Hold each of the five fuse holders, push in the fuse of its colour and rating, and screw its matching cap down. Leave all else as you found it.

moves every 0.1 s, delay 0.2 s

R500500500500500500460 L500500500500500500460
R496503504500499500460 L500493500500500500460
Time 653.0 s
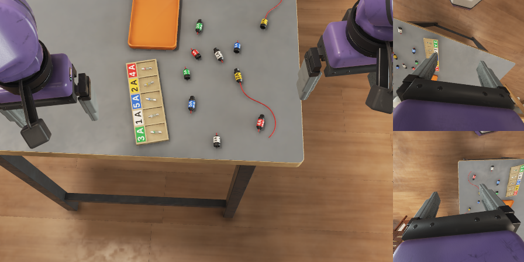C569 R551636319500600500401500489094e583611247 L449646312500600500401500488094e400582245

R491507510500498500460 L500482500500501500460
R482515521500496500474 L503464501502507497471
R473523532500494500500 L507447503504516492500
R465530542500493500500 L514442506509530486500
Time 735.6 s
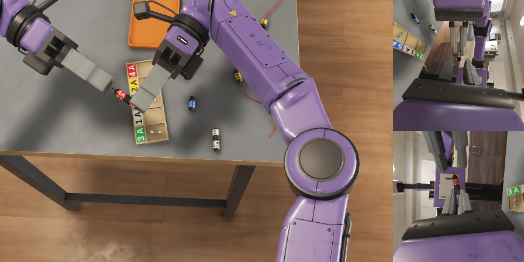C569 R477653318446514417480594529012e542636289 L466649326581529450513407466027e392647277

R555515507558480516500 L513503496444480535500e501493500
R557517510562472515500 L513502495447481533500e500493500
R557519513563466513500 L513502495451482531500
R557521514561460509500 L511502496459485526500
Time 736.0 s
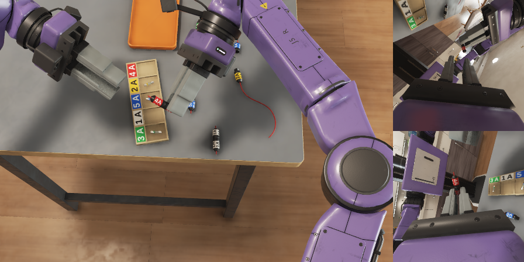C569 R493657319452547426461564566012e553631284 L470649325581529449548418530024e392644277

R556523515559455505500 L509502497468488520500
R555527516555450500500 L506502498479492513500
R554532516551447495500
R549539515545449491500
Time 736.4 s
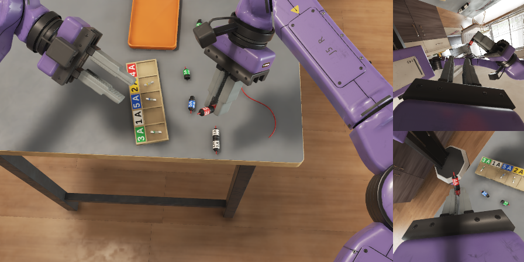C569 R511664323471584455426511567012e565624276 L474650324581529449558455568024e392642277

R542545513536455489500
R530546510526467489500
R518542506516479492500 L500500500500500500500
R509533503 L500500500500500500503
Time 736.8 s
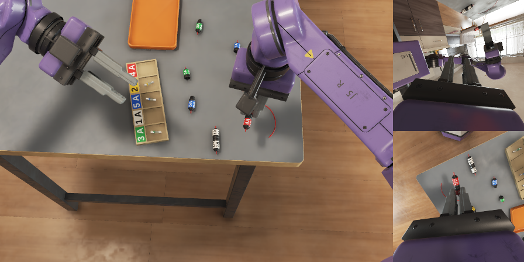C569 R526677328494599491402496520012e576625266 L474650324581529450558462572024e392641277

R504525501503495498500
R502516500
R500511500
hold
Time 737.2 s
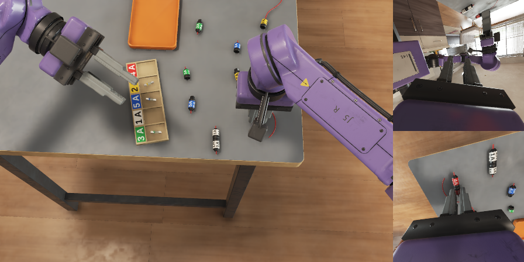C569 R529687329500600501400500506012e580629262 L474650324581529450558462572027e392641277

hold
hold
R500500500
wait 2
R500500500500500500510
R500500500500500500509
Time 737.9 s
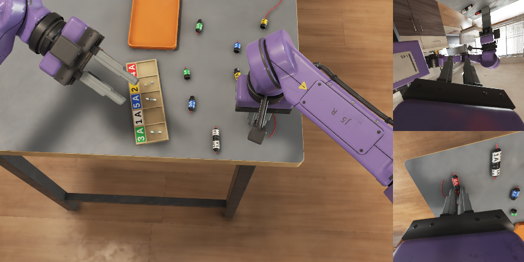C569 R529690329501600501400500505012e580630263 L474650324581529450558462572027e392641277

hold
hold
R500495500
R499486500
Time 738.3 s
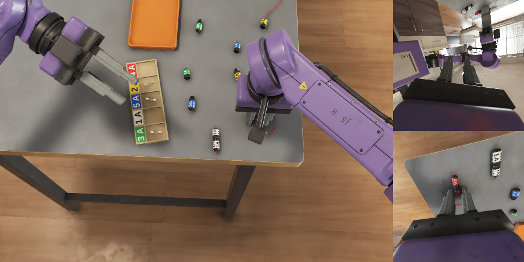C569 R529690330501600501400500505021e580630263 L474650324581529450558462572027e392641277

R496474501500500500508
R489461503
R477456508500501500500
R461459515 L499500500
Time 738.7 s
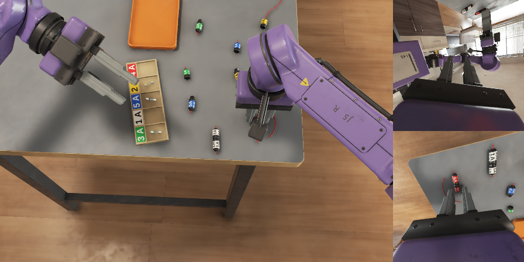C569 R529687330500600501400500505021e580629263 L474650324581529450558462572027e392641277

R447471520500502500500
R438486523
R438501523e454498536
R445515520499501500500
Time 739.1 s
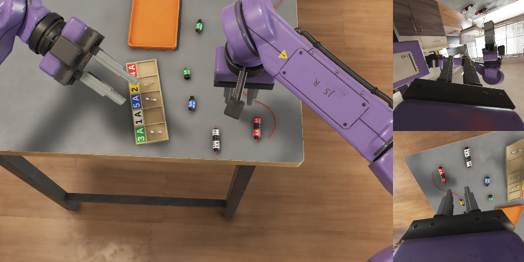C569 R517673334501600501400501507029e573622268 L474650324581529450558462572027e392641277

R458523516
R474525510500501501500
R487520505
hold
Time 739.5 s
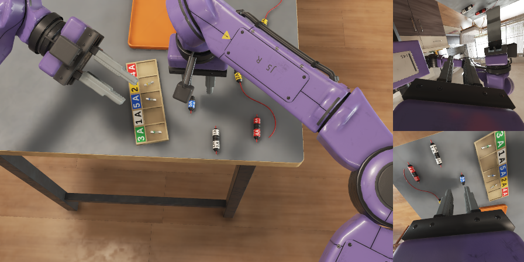C569 R500677340501600499400501508029e559622279 L474650324581529450558462572027e392642277

R499506500
hold
R500501500
hold
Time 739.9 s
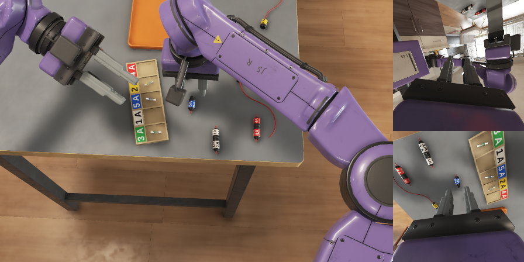C569 R498681341500600500400500508029e557624281 L474650324581529450558462572027e392642277

hold
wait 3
R500504500500500500492
R501508500
R501514500
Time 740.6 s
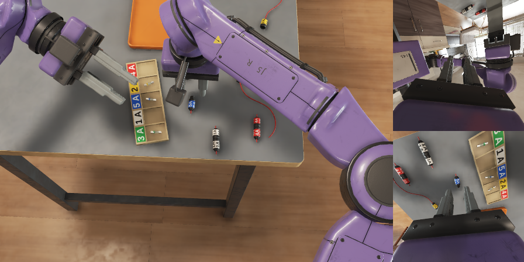C569 R498681341500600500400500508028e557624281 L474650324581529450558462572027e392642277

R501516500
R500517500
R500516500
R500514500
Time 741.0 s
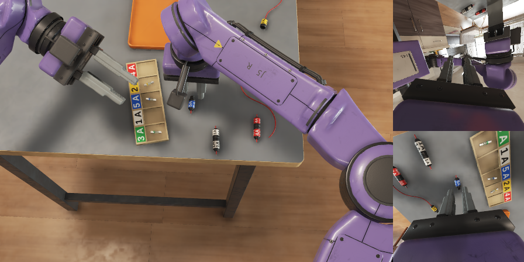C569 R499685341500600500400500508021e557626281 L474650324581529450558462572027e392642277

R500511500
hold
hold
hold
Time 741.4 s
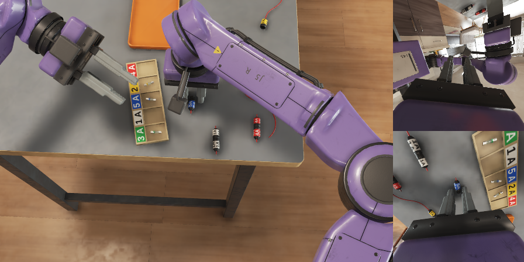C569 R499689341500600500400500508021e557628282 L474650324581529450558462572027e392642277

hold
R500500500500500500480
hold
hold
hold
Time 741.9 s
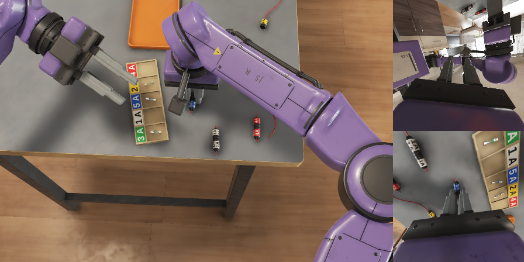C569 R499690341500600500400500508011e557628282 L474650324581529450558462572027e392642277

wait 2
R499489499500501500500
R499478498499504501500
R498461492496514504500
R498451485491527507500
R496449476485542510500
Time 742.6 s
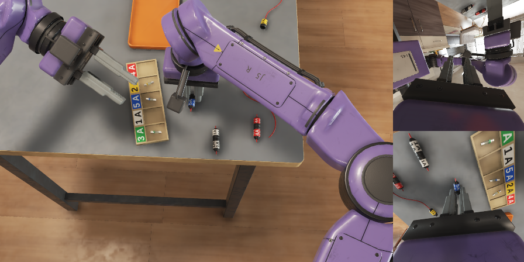C569 R498688341500600500400500509012e557627281 L474650324581529450558462572027e392642277

R495454470480553511500
R493462467475559510500
R491468467471561509500
R489474468466561506500e514514495
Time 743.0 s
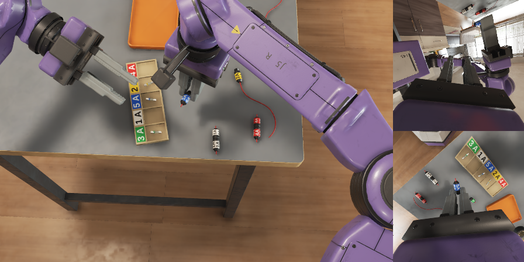C569 R497671334486598488415495553012e560623279 L474650324581529450558462572027e392642277

R486477469463560503500
R483479471459558500500
R478479475458555498500
R472479482459548496500
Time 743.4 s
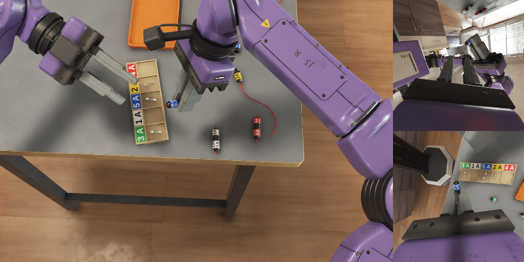C569 R494663324466589470465518592012e565626277 L474650324581529450558462572027e392641277

R467479491464539496500
R467483499473527497500
R470486506484516498500
R477491508492508499500
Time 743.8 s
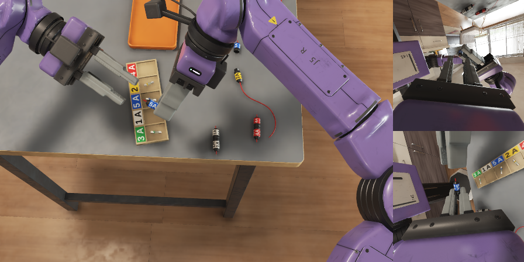C569 R485656318450575456513557581012e565630277 L474650324581529450558462572027e392641277

R483493508
R489495505
R494497504
hold
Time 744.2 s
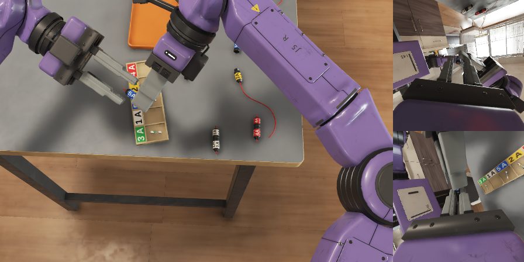C569 R478653321446571454522565573012e559630281 L474650324581529450558462572027e392641277

hold
hold
hold
L500500500500500500473
hold
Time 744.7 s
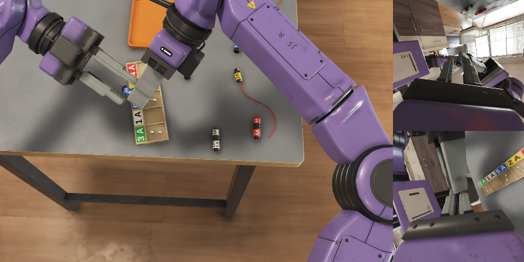C569 R477653321446571454522564573012e557629282 L474650324581529450558462572027e392641277

hold
hold
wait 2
R499500500500500500510
hold
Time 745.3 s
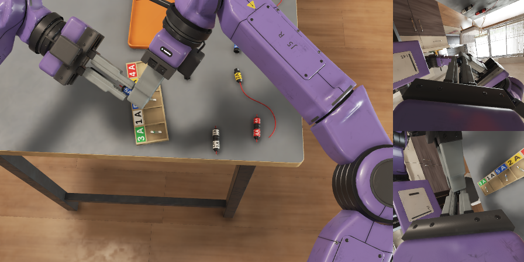C569 R477653321446571454522564573012e557629282 L474650324581529450558462572011e392641277

hold
hold
R505497500
R513493501
R523492507505500504507
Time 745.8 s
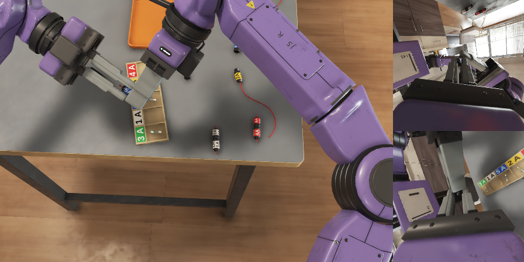C569 R476653322446571454522564573022e557629282 L474650324581529450558462572011e392641277

R532494515512501510500
R528506523522502518500
R516521528531504524500
R499537531538505526500
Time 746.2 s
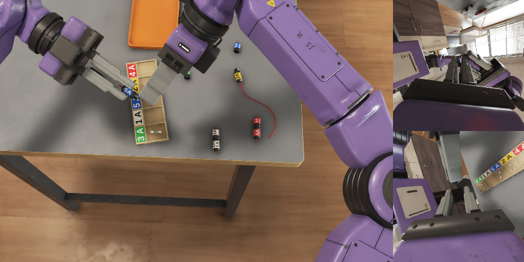C569 R483651324442571459519560577029e561629280 L474650324581529450558462572011e392641277

R486548531543506525500
R479552528542506522500
R478553523537507517500
R483547517528506512500
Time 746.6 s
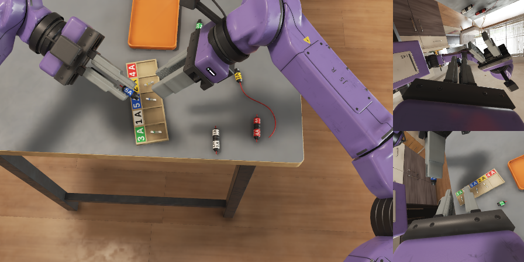C569 R484662334423563489510529595029e572639273 L474650324581529450558462572011e392641277

R489539510517504508500
R494527505509502504500
hold
hold
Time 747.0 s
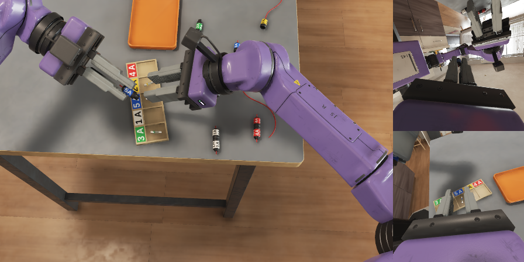C569 R478676339415551511513502599029e577649267 L474650324581529450558462572011e392641277

hold
hold
hold
hold
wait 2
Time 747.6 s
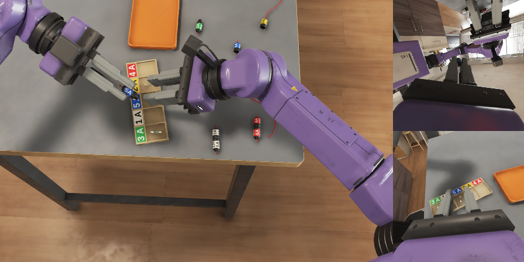C569 R478679339415551512514500599029e577651267 L474650324581529450558462572011e392641277

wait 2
R499504500500499500481
R499507500500498500500
R499512500500497500500
R500514500500497500500
R500515500
R500513500
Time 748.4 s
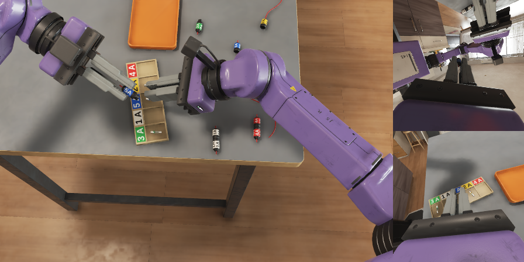C569 R478680339414551511513500599009e577652267 L474650324581529450558462572011e392641277

R500511500
R500509500
hold
hold
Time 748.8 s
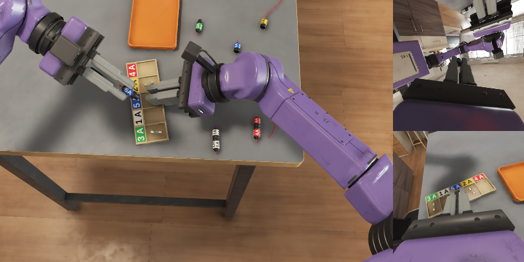C569 R478685339414551509510500599009e576653268 L474650324581529450558462572011e392641277

hold
R500502500
hold
hold
R500501500500500500497
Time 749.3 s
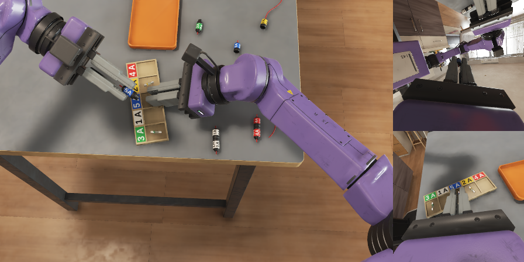C569 R478686339414550509511500599009e576654268 L474650324581529450558462572011e392641277

hold
hold
R500501500500500500497
hold
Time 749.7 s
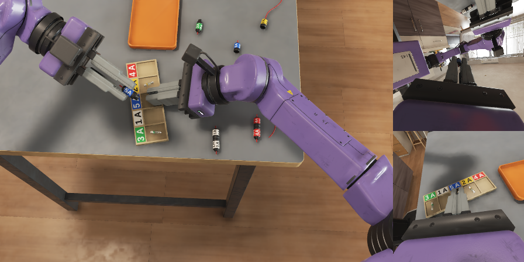C569 R478686339414550509510500599004e576654268 L474650324581529450558462572011e392641277

hold
hold
R500492499
R501481498499500500500
R504464494496503503505
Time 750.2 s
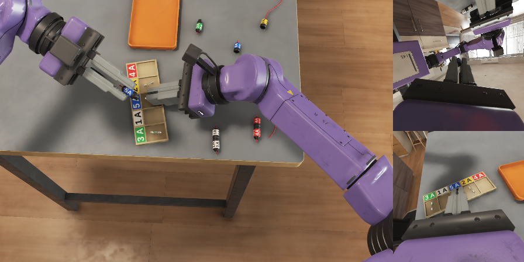C569 R478686340414550509510500599004e576654268 L474650324581529450558462572011e392641277

R508451487491506507500
R516445475483511514500
R523445463475515521500
R527450454466517529500
